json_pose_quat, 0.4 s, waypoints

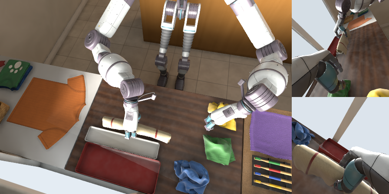R 865 -67 898, 0 -1 -100, 100 0 0, 43, tips 21 21 154, 30 85 155, 6 84 155. L 752 312 942, 0 1 -100, -58 81 1, 30, tips 22 -33 153, 30 -84 155, 6 -83 155. Base. Camera 1101 118 1812, -42 -17 -89, -26 96 -7
{"right": {"position": [0.865, -0.067, 0.898], "rotation": [0.002, 0.707, 0.707, -0.002], "gripper": 0.043, "thumb": [0.021, 0.021, 0.154], "index": [0.030, 0.085, 0.155], "middle": [0.006, 0.084, 0.155]}, "left": {"position": [0.752, 0.312, 0.942], "rotation": [0.002, -0.307, 0.952, 0.005], "gripper": 0.030, "thumb": [0.022, -0.033, 0.153], "index": [0.030, -0.084, 0.155], "middle": [0.006, -0.083, 0.155]}, "base": [0.000, 0.000, 0.000]}

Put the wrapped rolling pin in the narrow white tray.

{"right": {"position": [0.903, -0.104, 0.899], "rotation": [-0.008, 0.706, 0.708, -0.008], "gripper": 0.028, "thumb": [0.024, 0.059, 0.143], "index": [0.029, 0.060, 0.147], "middle": [0.006, 0.071, 0.150]}, "left": {"position": [0.752, 0.313, 0.943], "thumb": [0.021, -0.032, 0.153], "index": [0.030, -0.083, 0.154]}}
